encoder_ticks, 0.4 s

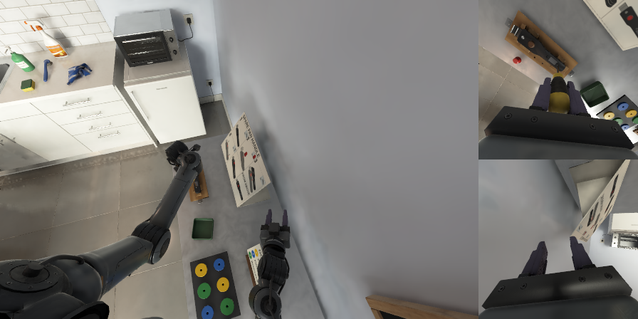R joints -16 6 -42 110 34 -27 -28, 437 -14 298, 87 19 -46, -35 89 -29, 46. L joints 14 6 10 77 69 -95 83, 442 418 193, 0 -1 -100, -30 -95 1, 30. Torso joints 745. Base. Camera 218 31 1011, 44 24 -87, 48 -88 0
1867,2111,1565,3295,2432,1738,1730,46,2203,2121,2156,2927,2832,966,2990,30,745,0,0,2048

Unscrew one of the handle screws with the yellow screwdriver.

1867,2111,1564,3295,2432,1738,1729,46,2199,2131,2145,2933,2836,954,2996,0,745,0,0,2048
